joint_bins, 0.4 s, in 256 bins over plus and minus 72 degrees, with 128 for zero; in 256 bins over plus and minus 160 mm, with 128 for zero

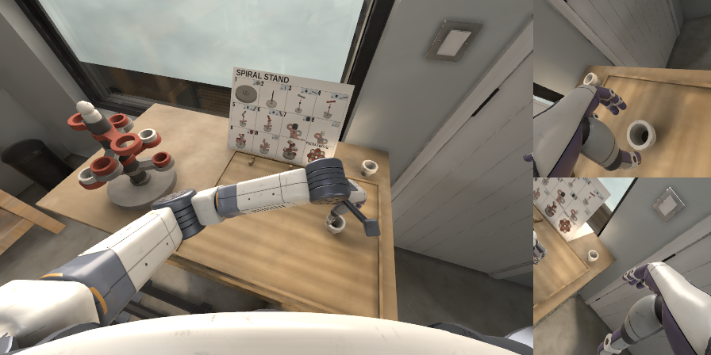R joints -49 68 97 130 96 -99 19, 304 -450 349, 0 0 -100, 100 0 0, 96, tips 15 -12 123, 21 106 124, 4 106 125, -13 107 122, -28 104 102. L joints 52 -2 -73 104 34 -82 31, 386 -202 104, 0 1 -100, -53 85 1, 68, tips 15 -5 124, 24 -88 125, 6 -88 125, -10 -40 66, -21 -39 60. Torso joints 689. Base. Head 0 52. Camera 125 0 593, 62 0 -79, 0 -100 0

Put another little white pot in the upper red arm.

128 128 128 128 128 128 128 255 128 128 128 128 128 128 128 128 128 128 128 128 128 128 128 124 130 125 125 124 134 127 181 128 128 128 128 128 128 128 128 128 128 128 128 128 128 128 128 128 128 128 128 128
